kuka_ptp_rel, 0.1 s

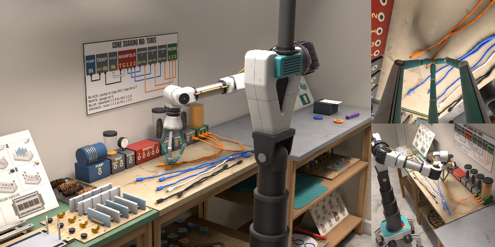R joints 67 34 -89 100 71 -79 -115, 557 -83 885, -1 8 -100, -100 -4 1, 7, tips 0 -12 198, 8 4 197, -7 4 197. Torso joints 478. Base. Camera -890 1452 1634, 64 -72 -26, -75 -66 0

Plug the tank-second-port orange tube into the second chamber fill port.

PTP_REL {A1 -0.24, A2 0.00, A3 -0.08, A4 -0.13, A5 -0.22, A6 0.22, A7 -0.06}
GRIP(18.1)
SET_thumb({thumb_x 0.0, thumb_y 0.9, thumb_z 0.0})
